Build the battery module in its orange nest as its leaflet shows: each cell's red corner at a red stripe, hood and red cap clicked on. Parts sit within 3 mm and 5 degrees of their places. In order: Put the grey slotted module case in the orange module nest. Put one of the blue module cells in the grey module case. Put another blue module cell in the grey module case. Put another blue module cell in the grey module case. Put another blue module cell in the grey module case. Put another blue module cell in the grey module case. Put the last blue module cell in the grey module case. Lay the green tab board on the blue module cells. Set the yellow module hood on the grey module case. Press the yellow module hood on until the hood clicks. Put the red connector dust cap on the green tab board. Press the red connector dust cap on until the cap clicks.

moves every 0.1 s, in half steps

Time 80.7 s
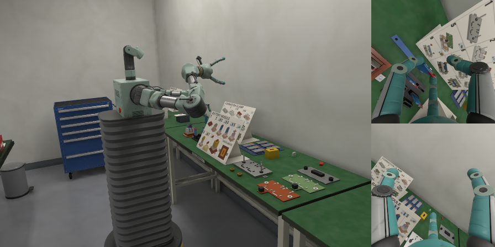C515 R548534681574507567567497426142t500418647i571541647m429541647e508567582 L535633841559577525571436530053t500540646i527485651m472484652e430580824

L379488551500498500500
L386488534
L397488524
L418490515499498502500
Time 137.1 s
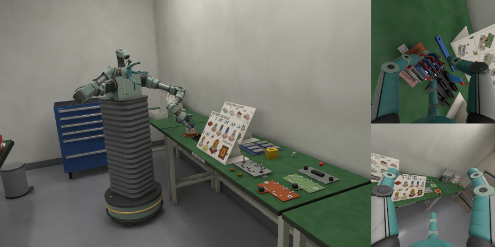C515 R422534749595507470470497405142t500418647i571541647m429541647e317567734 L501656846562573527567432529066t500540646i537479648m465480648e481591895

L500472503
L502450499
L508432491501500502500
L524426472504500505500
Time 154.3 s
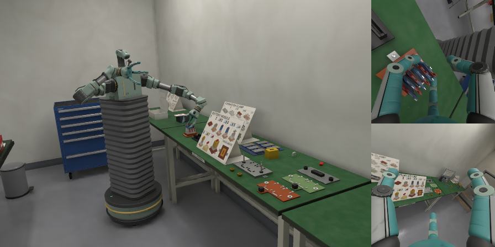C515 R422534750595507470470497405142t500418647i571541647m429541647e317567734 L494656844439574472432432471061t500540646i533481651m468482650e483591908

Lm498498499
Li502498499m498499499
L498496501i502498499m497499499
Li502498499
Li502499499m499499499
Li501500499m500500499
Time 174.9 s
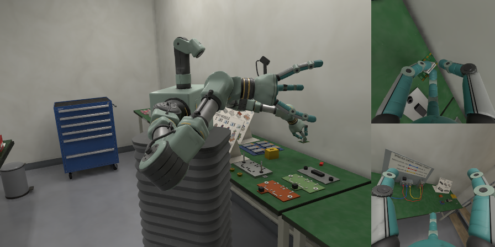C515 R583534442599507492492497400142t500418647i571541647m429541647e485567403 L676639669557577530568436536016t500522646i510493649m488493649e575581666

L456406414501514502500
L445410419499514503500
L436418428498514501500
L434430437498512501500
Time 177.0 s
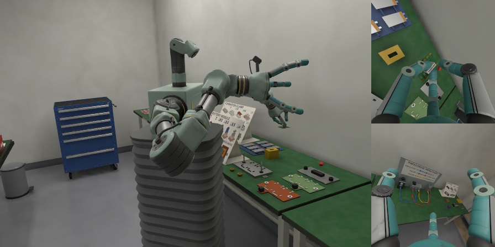C515 R584534470600507499499497400142t500418647i571541647m429541647e488567422 L646619683557577527570436532016t500522646i510493649m488493649e552563698

B467541523
B464544526
B462547528
B460550529
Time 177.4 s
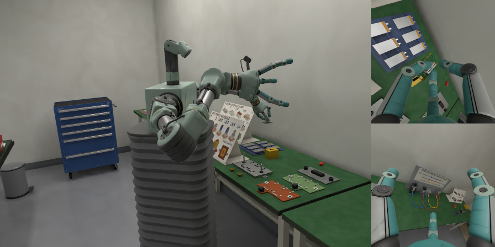C515 R583534501600507507507497400142t500418647i571541647m429541647e491567445 L628618718555577532568436537016t500522646i510493649m488493649e534563725

B457552530
B455554532
B454556533
B453557533
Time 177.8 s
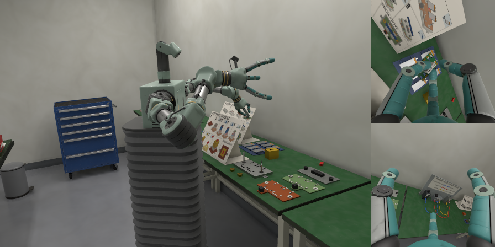C515 R578534539598507516516497401142t500418647i571541647m429541647e492567474 L603619759552577537564436543016t500522646i510493649m488493649e509563756

B452558534
B452558534
B453558534
B453557533
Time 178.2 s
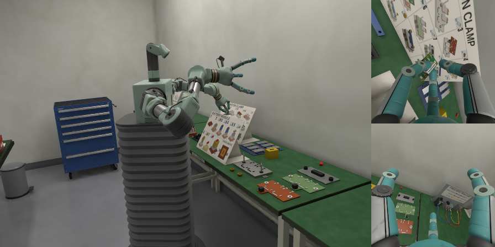C515 R570534574597507525525496403142t500418647i571541647m429541647e490567505 L576619795549577541560437549016t500522646i510493649m488493649e479563788

B453556533
B455555532
B457553531
B458551530
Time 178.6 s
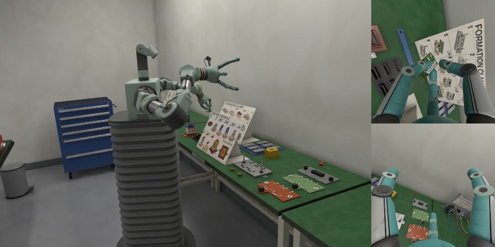C515 R557534615593507535535496406142t500418647i571541647m429541647e485567534 L539619835544577546554436555016t500522646i510493649m488493649e447563814

B460548528
B463545526
B466542524
B469538522
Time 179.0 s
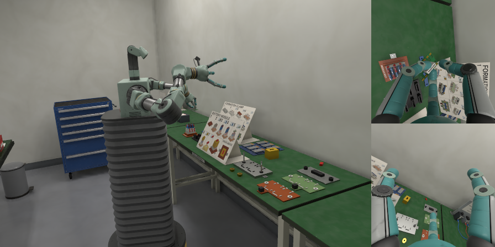C515 R545534643591507542542496409142t500418647i571541647m429541647e479567558 L509619861540577549550436559016t500522646i510493649m488493649e419563834

B473534520
B476530518
L501496496500500500500 B479526515
B483521512
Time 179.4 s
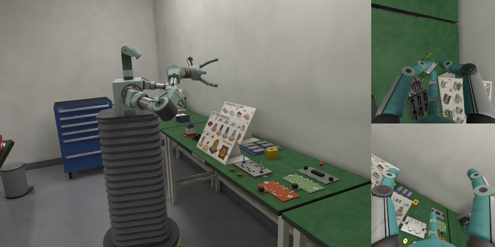C515 R536534661588507546547496412142t500418647i571541647m429541647e474567573 L490619877538577551547437562016t500522646i510493649m488493649e399563846

B487517509
B491512507
B495506504
hold
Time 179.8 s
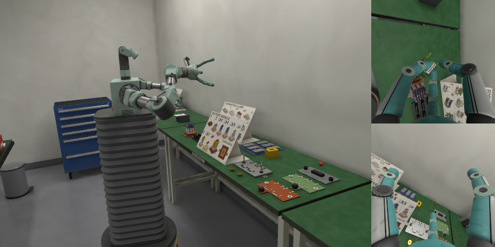C515 R532534667587507548548496412142t500418647i571541647m429541647e471567579 L482619882537577551546437562016t500522646i510493649m488493649e391563851

hold
hold
hold
hold
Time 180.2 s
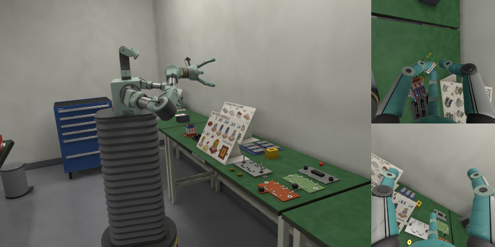C515 R533534666587507548548497412142t500418647i571541647m429541647e472567579 L483618881537577552546437562016t500522646i510493649m488493649e391563851

R494496501 L508504491500506500500
L525510476500512500500
L540522454500522500500
L549532438500528498500
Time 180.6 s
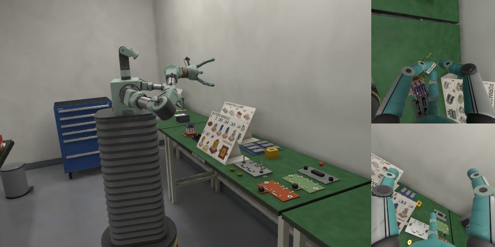C515 R532534666587507548548496412142t500418647i571541647m429541647e472567579 L487621878541577549550437559016t500522646i510493649m488493649e393566851

L549546419498536498500
L543558406500542498500
L536568399500544498500
L532572398500544498500
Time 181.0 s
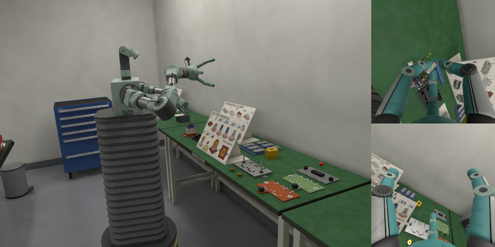C515 R533534666587507548548497412142t500418647i571541647m429541647e471567579 L494630865550577540561436548016t500522646i510493649m488493649e396572850

L529568406500540498500
L526562419500534500500
L521550437498528500500
L514536454498520500500
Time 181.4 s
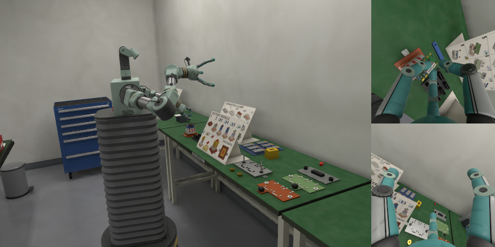C515 R533534666587507548548497412142t500418647i571541647m429541647e471567579 L500641850558577527569436533016t500522646i510493649m488493649e399579849

L507520473
L501508484500506500500
L499500494
hold
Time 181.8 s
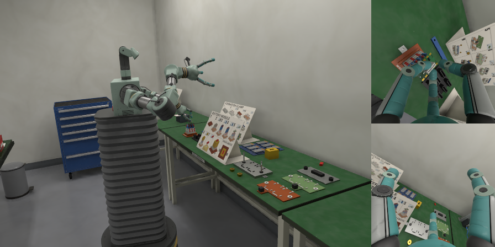C515 R533534666587507548548497412142t500418647i571541647m429541647e471567579 L501643847559577525571436531016t500522646i510493649m488493649e399581849

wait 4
L498498500
hold
hold
L496500499499502496500
L496502499497504493500
L494506499495506491500
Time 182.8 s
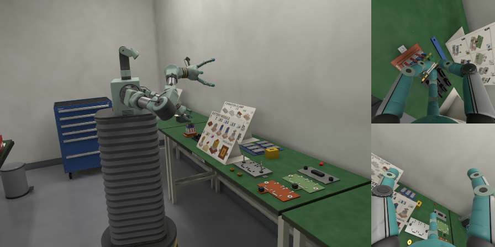C515 R533534666587507548548497412142t500418647i571541647m429541647e471567579 L501644847560576524570435531016t500522646i510493649m488493649e399581849

L496508499496506489500
L496514499
L496516499
hold
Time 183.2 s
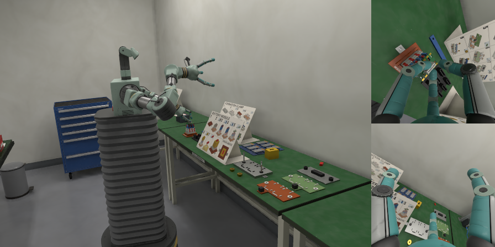C515 R533534666587507548548497412142t500418647i571541647m429541647e471567579 L500646847564574521568433530016t500522646i510493649m488493649e397581849

L498506498
L498500498
hold
hold
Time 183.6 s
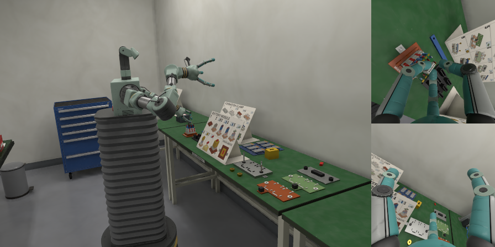C515 R533534666587507548548497412142t500418647i571541647m429541647e471567579 L500647847564574521568433530016t500522646i510493649m489493649e397581849

L498486500
L498478500
L498478500
hold
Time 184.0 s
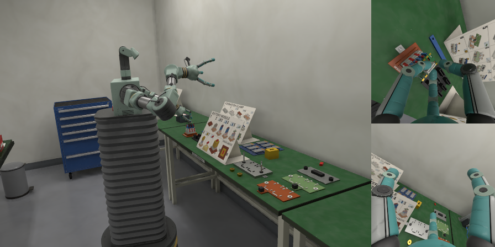C515 R533534666587507548548497412142t500418647i571541647m429541647e471567579 L500645847564574521568433530016t500522646i510493649m488493649e397580849

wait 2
L498496498
hold
L496498497500500498500
L496502497501500494500
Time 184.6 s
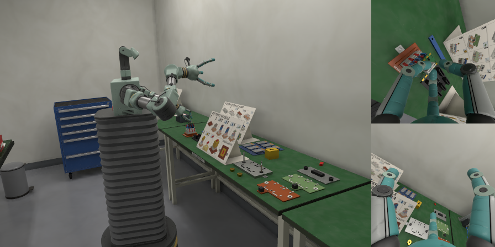C515 R533534666587507548548497412142t500418647i571541647m429541647e471567579 L500645847564574521568433530016t500522646i510493649m488493649e397580849

L497508495501498492500
L497512495501498492500
L497512495
hold
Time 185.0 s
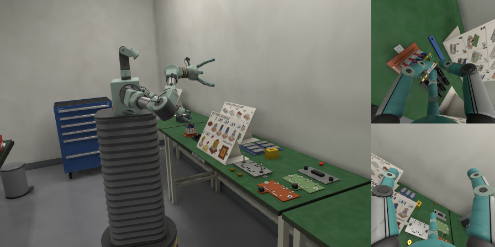C515 R533534666587507548548497412142t500418647i571541647m429541647e471567579 L500646847567571522565430530016t500522646i510493649m488493649e396581849

hold
hold
hold
L498504498
L498508498502502500500
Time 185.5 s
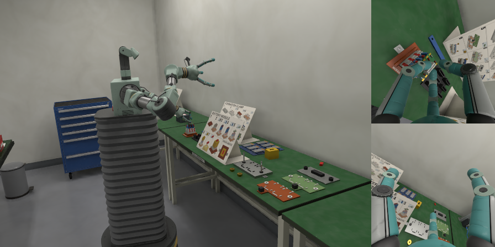C515 R533534666587507548548497412142t500418647i571541647m429541647e471567579 L500647847567571522564430530016t500522646i510493649m488493649e396581849

L498508498
L498504500
hold
hold
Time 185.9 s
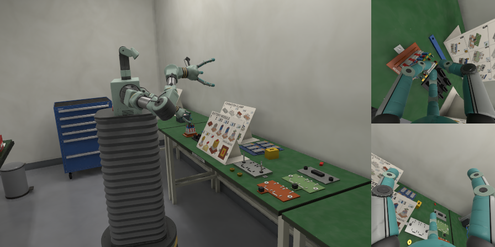C515 R533534666587507548548497412142t500418647i571541647m429541647e471567579 L500649847567571522565430529016t500522646i510494649m488493649e396582848

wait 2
Li503499500m497498500
hold
Li502498500
Li502498500m498498500
Li502498500m497499500
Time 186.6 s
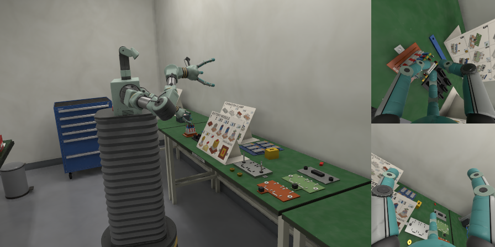C515 R533534666587507548548497412142t500418647i571541647m429541647e471567579 L500649847567571522565430529020t500522646i513492649m486491649e396582848

Li503499500m497499500
Li503499500m497499500
Li503499500m498498500
Li503499500m498498500
Li503499500m498498500
